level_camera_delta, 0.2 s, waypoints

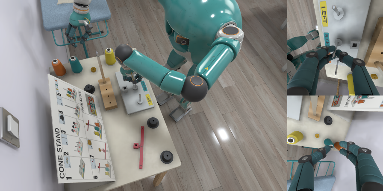R -276 713 674, -27 93 -26, -70 -37 -61, 22, tips 0 -20 145, 12 19 146, -12 19 147. L -28 872 585, 16 98 14, -96 19 -22, 0, tips 0 8 146, 12 -7 147, -12 -5 146. Base. Camera 964, 2 87 49, 100 -2 0

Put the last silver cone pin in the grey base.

R500500500500500500501t500500500i500500500m500500500 L498504501499500500500t500497499i500505498m500500500 B500500500
